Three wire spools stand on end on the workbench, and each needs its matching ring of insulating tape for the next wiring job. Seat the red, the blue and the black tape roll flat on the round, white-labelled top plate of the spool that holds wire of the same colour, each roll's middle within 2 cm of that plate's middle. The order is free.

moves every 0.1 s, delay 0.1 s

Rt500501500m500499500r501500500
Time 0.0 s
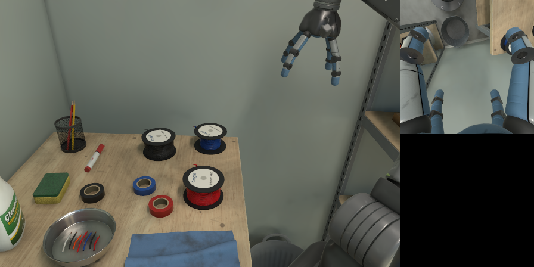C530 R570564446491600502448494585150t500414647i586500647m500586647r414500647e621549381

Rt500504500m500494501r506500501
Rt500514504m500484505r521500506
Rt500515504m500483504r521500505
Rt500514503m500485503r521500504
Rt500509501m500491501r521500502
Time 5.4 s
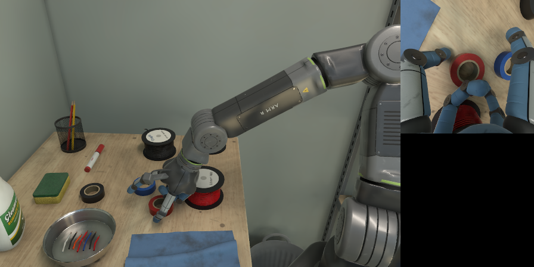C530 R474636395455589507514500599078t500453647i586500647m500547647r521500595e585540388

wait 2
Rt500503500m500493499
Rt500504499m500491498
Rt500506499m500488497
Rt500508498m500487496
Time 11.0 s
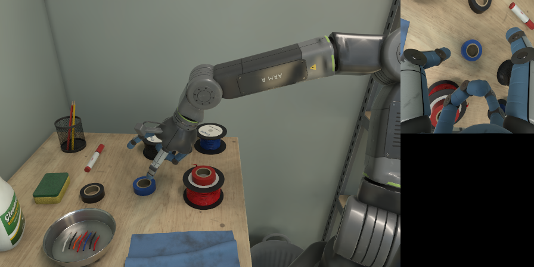C530 R470613407456588516533500594079t500453647i586500647m500547647r521500595e586538383

R449508499e457517530
R446512498e454523535
R443516497e449525530
R442519497501501501500
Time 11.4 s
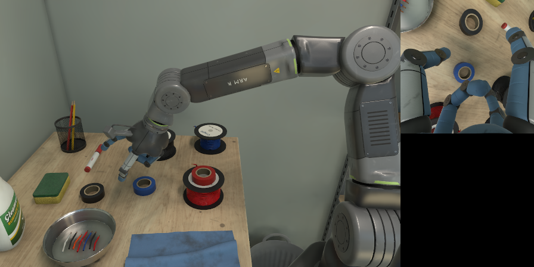C530 R453615407455588517534500594078t500453647i586500647m500547647r521500595e571542390

R444523498501501502500
R450525498
R463524499e466525513
R477520499e479520511
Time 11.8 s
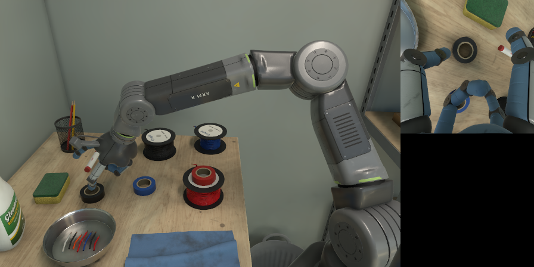C530 R434622406454587517535500594078t500453647i586500647m500547647r521500595e553551397

R489513501e490512508
Re497505504
R499502500500500501500
hold
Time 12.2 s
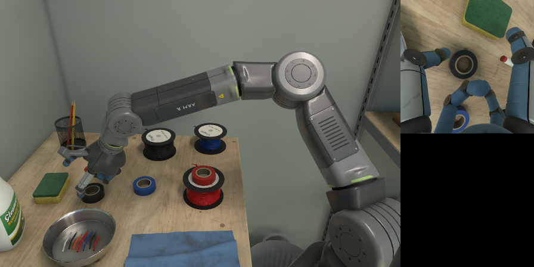C530 R428628406454587518535500594078t500453647i586500647m500547647r521500595e547556400

hold
hold
R497510501
R495520501e492511507
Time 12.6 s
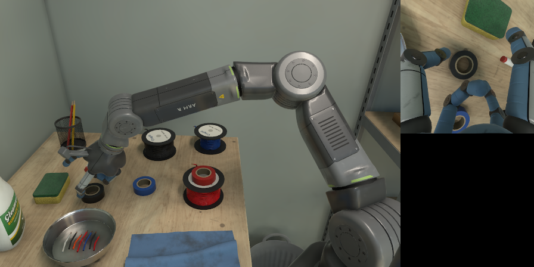C530 R428628406453586518535500594078t500453647i586500647m500547647r521500595e548556400

R495525501e492515510
R497522501e494514510
Re497509507
R499507500
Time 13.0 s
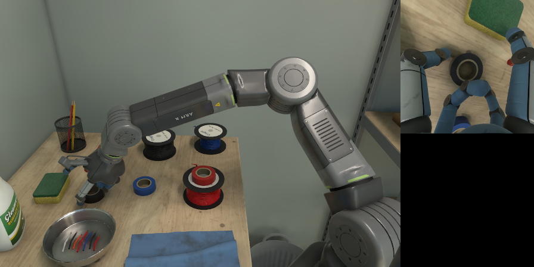C530 R427635407453587518535500594078t500453647i586500647m500547647r521500595e545560402

hold
R500501500
hold
hold
Rt500512500m500487500
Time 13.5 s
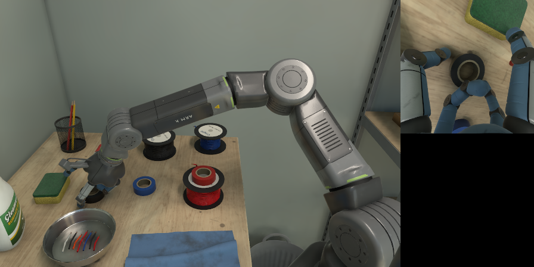C530 R427636407453586518535500594078t500453647i586500647m500547647r521500595e545561403

hold
Rm500489500
hold
Rt500503500m500494500
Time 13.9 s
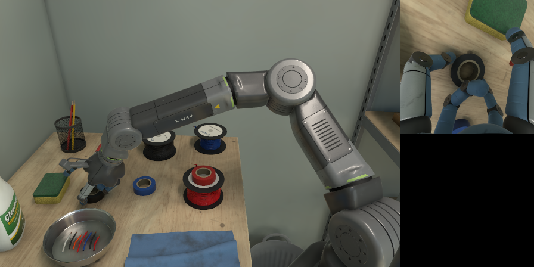C530 R427636407453586518535500594058t500463647i586500647m500536647r521500595e545561403

Rt500505499m500491499
Rt500507499m499489498
Rt500508498m499487496
Rt500510497m499487495
Rt500511496
hold
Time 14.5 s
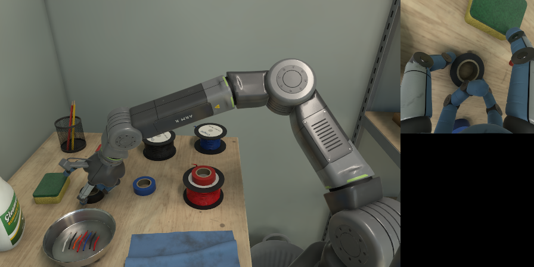C530 R427636407453586518535500594056t500463647i586500647m499535647r521500595e545561403

hold
hold
R502492503
R505483507500501500500
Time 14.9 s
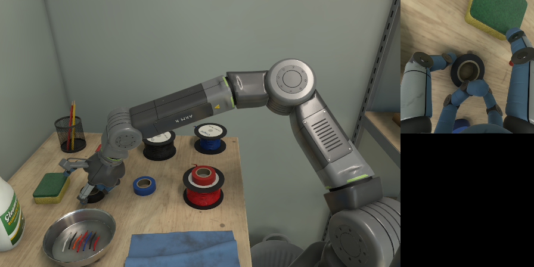C530 R427636407453586518535500594055t500464647i586500647m499536647r521500595e545561403

R513473519500503500500
R521469531500505500500
R529469542500506500500e531487503
R534472547500507500500e533488503
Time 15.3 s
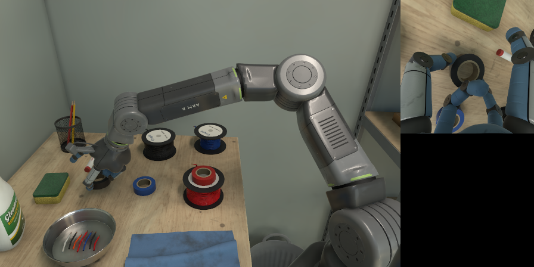C530 R432628414454586520539500592055t500464647i586500647m499536647r521500595e550559404

R536477550500507500500e533490504
R537480551500506500500e532494505
R537483553500506500500e531496506
R537484553500506500500e529498506
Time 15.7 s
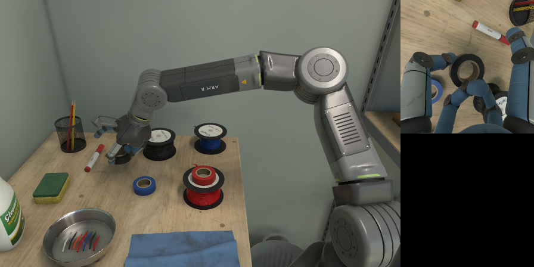C530 R442621428455586522545500589055t500464647i586500647m499536647r521500595e561555405

R538487553500506500500e527500506
R537489553500506500500
R536492551500507500500
R533495547500508499500
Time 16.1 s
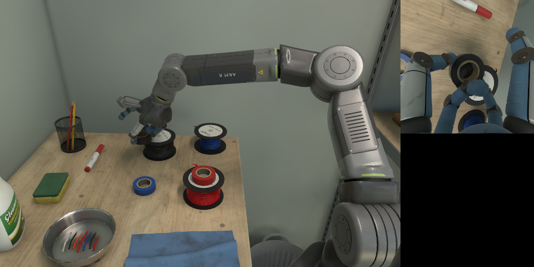C530 R457615448457586526552500586055t500464647i586500647m499536647r521500595e571555407

R526498536500507499500
R518501525500505500500
R510502513e504499499
R504502506501501500500
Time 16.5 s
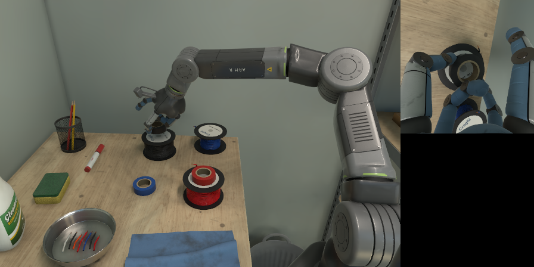C530 R465615460459587529558500582055t500464647i586500647m499536647r521500595e576557409

hold
R500500500
hold
hold
R500509500
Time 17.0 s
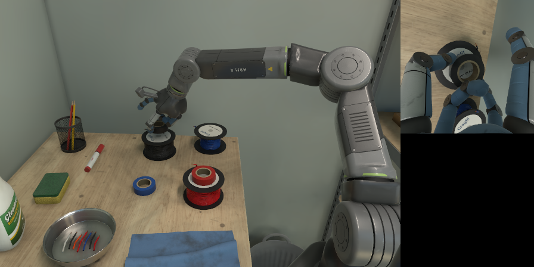C530 R466615461459586530558500581055t500464647i586500647m499536647r521500595e577556409

R499518500
R499521500
R499516499
hold
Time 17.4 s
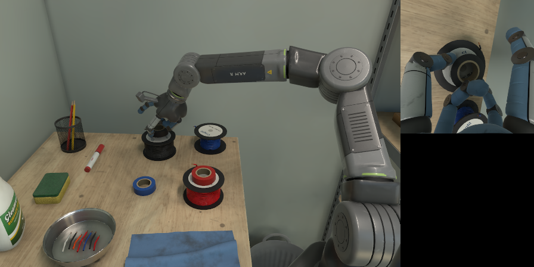C530 R466619461459586530558500581055t500464647i586500647m499536647r521500595e576557410

hold
R501501500
hold
hold
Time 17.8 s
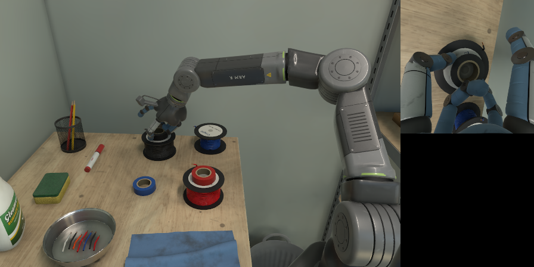C530 R466621461459586530558499581055t500464647i586500647m499536647r521500595e576557410

hold
Rt500482499m500514500
Rt500478499
Rt500477498m500515500
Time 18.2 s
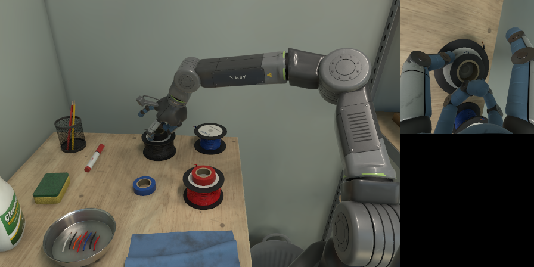C530 R466621461459586530558499581067t500457646i586500647m499539647r521500595e577557410

Rt500494500m500515500
Rt500506501
Rt500510501m500503500
Rt500507501m500494500
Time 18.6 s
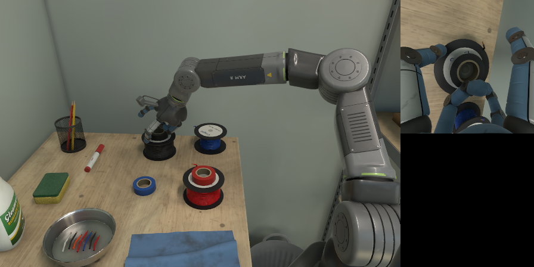C530 R466621461459586530558499581093t500447646i586500647m500556647r521500595e577557410

Rm500492500
Rt500502500m500493500
Rm500493500
Rm500491499
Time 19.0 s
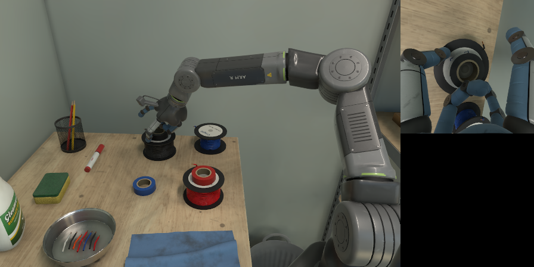C530 R466621461459586530558499581081t500452647i586500647m500549647r521500595e577557410

Rm500496499
Rm500499500
Rm500503500
R500496499
R500488497
R499480487
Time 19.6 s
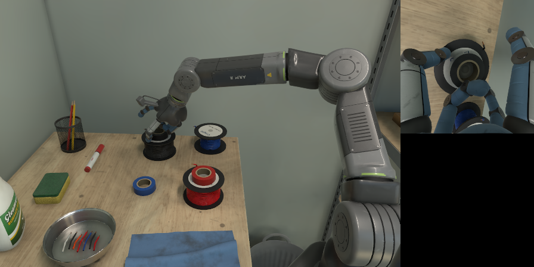C530 R466621461459586530558500581077t500453646i586500647m500545646r521500595e577557410

R499476472499501500500m500501500
R497478456499501499500e502477477
R497487445
R497496440499501499500
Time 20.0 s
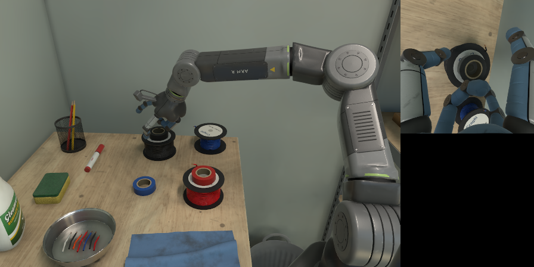C530 R465614453459587529559500581078t500453646i586500647m500547646r521500595e578553406

R497505438499501499500
R497512439499501499500
R496517440499501499500e493482474
R496523445499501499500
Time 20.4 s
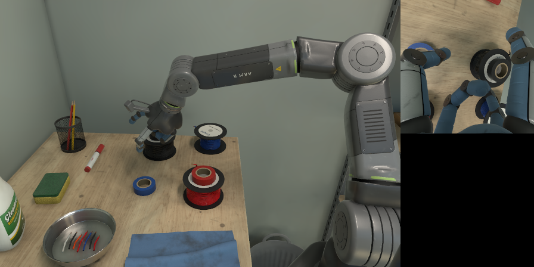C530 R464614433461587529560500580078t500453646i586500647m500547646r521500595e578546397

R495528451499501499500
R495529463499501499500
R496525477
R497518489
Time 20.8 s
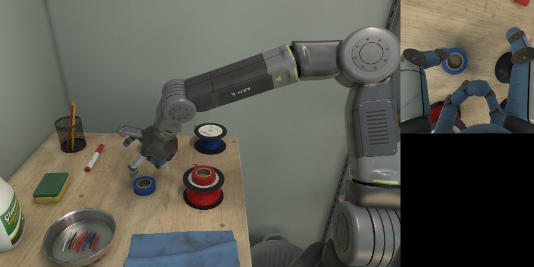C530 R462623416462588529561500579078t500453646i586500647m500547646r521500595e574541390

R499510496
hold
hold
hold
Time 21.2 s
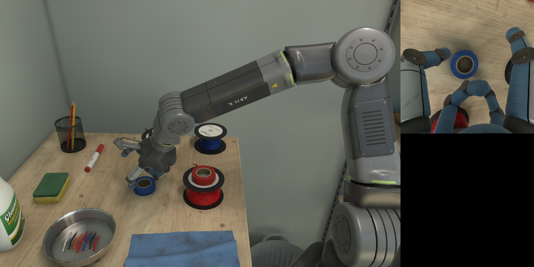C530 R462628413462588529561500579078t500453646i586500647m500547646r521500595e571542390

R498511502
R496521504
R495525503
R497521502
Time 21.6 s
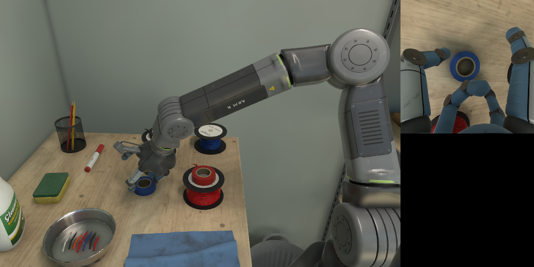C530 R461632414463588529561500579078t500453646i586500647m500547646r521500595e570542391

R498513501
hold
R500502500
hold
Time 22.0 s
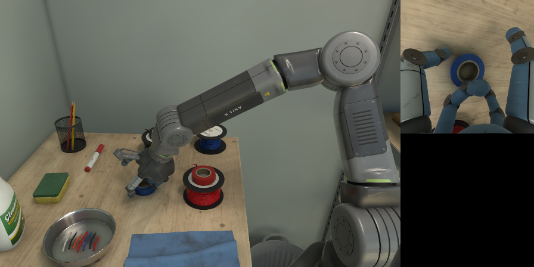C530 R460636414462588529561500579078t500453646i586500647m500547646r521500595e568544393

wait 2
Rt500512500m500487500
hold
Rm500489500
hold
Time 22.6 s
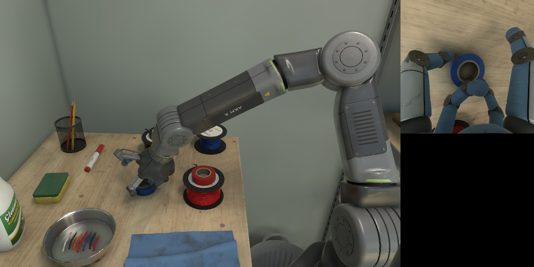C530 R460636414462588529561500579061t500462647i586500647m500538647r521500595e568544393

Rt500504500m500493500
Rt500506500m500490499
Rt500507499m500487498
Rt500509498m500485496
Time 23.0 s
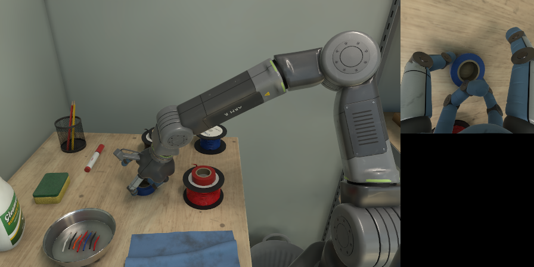C530 R460636414462588529561500579058t500463647i586500647m500536647r521500595e568544393

Rt500510497m500483495
Rt500511496
hold
hold
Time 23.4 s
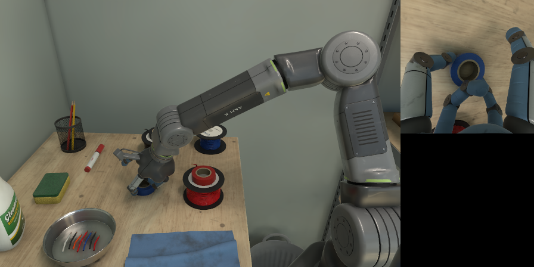C530 R460636414462588529561500579056t500463647i586500647m501535648r521500595e568544393

hold
R502492503e504496495
R506483508500501500500
R517473520500503500500
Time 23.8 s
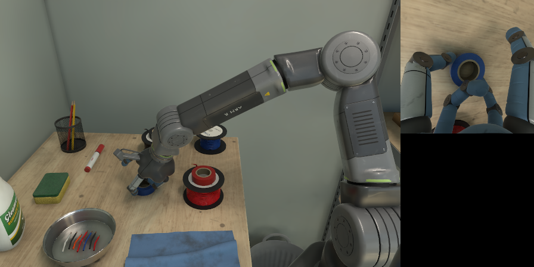C530 R460636414463588529561500579056t500464647i586500647m501535648r521500595e568544393

R527468533500505500500
R536469544500506500500
R540472549500505500500e537497496
R544477552500505500500
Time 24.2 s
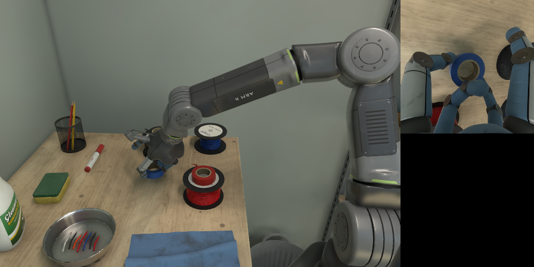C530 R468626423464588531565500576056t500464647i586500647m501535648r521500595e577542391

R545480553500505500500
R545483553500505500500
R545485553500505500500e531508505
R545487554500505500500e528508505
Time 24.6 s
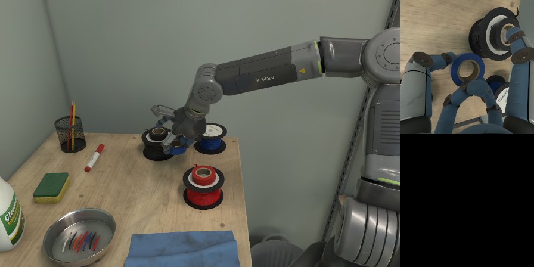C530 R483619441465588533569500573056t500464647i586500647m501535648r521500595e589543391

R545489554500506500500
R544491552501506500500
R540495548501507500500
R532499537
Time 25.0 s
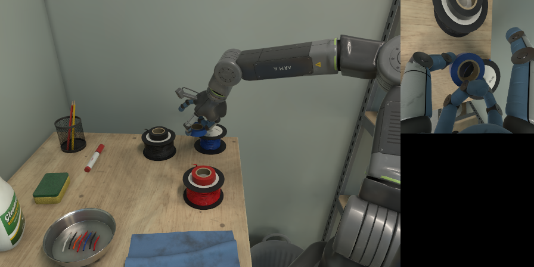C530 R499615459467588535573501568056t500464647i586500647m501535648r521500595e598546393

R521501526500504500500
R511502513
R505501506
R502501501500501499500
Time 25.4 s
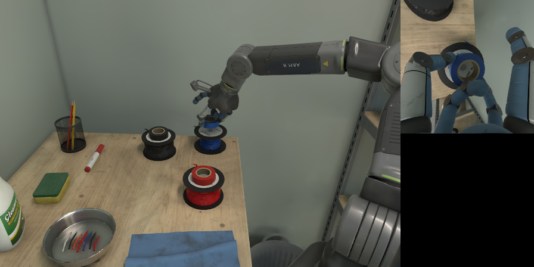C530 R507615469469588536577500564056t500464647i586500647m501535648r521500595e602549395

hold
hold
hold
R499509500
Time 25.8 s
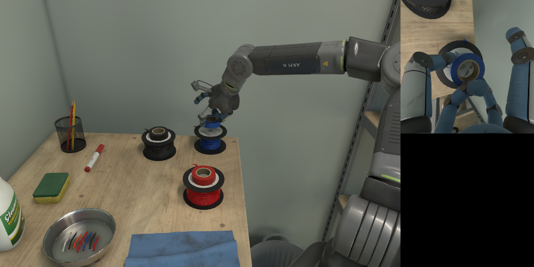C530 R508615470470588537577500564056t500464647i586500647m501535648r521500595e602548395

R499518500e498500501
R499520500
R500515500
R500508500
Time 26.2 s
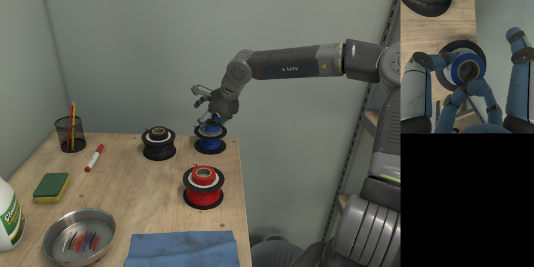C530 R508619470470588537577500564056t500464647i586500647m501535648r521500595e601549396

R500504499
hold
hold
hold
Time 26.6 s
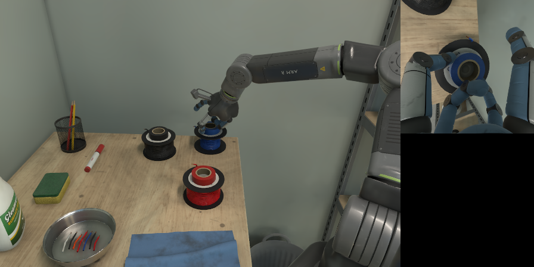C530 R508621470470588537577500564056t500464647i586500647m501535648r521500595e601549396

Rt500487500m500511501
Rt500478498m500514500
Rt500478498m500514500
Rt500491499m500510499
Rt500505501m499502499
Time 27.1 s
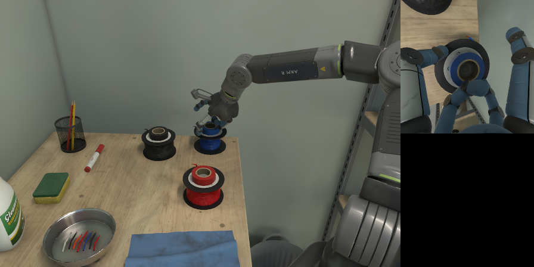C530 R508621470470588537577500564086t500444646i586500647m501546648r521500595e601549396

Rt500510501m499499499
Rt500508501
Rm500498499
Rt500502500
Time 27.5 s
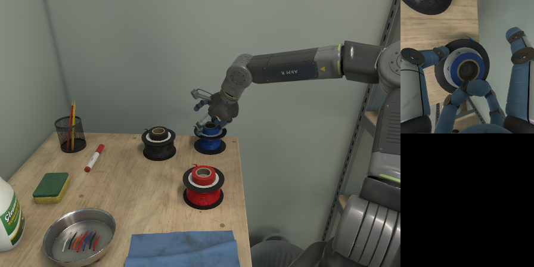C530 R508621470470588537577500564082t500451646i586500647m500548647r521500595e601549396

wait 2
R500492500
R500483500
R502467498
R504455495
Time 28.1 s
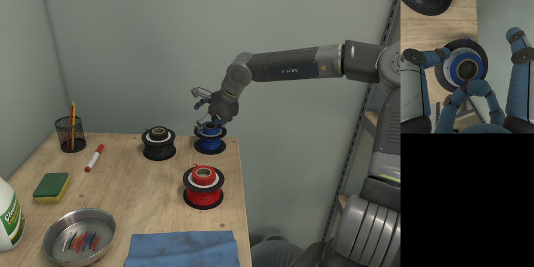C530 R508619470470588537577500564078t500453646i586500647m500547646r521500595e601549396

R507447493e506491484
R508445490e505490482
R510446488e505490482
R510450487e506492484
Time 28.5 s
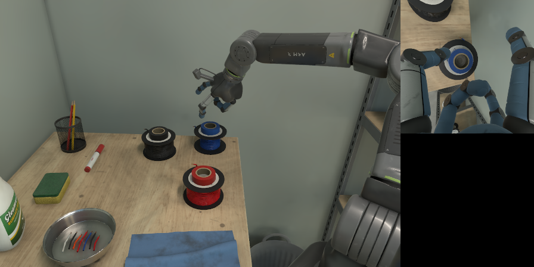C530 R510603467470588537577500564078t500453646i586500647m500547646r521500595e603546391

R509462489e505495488
R506474492e503496492
R503486496
hold
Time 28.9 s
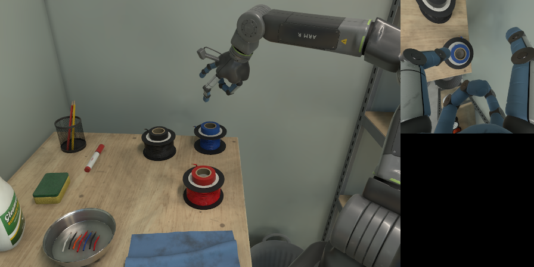C530 R513589464470588537577500564078t500453646i586500647m500547646r521500595e605544386

hold
hold
hold
hold
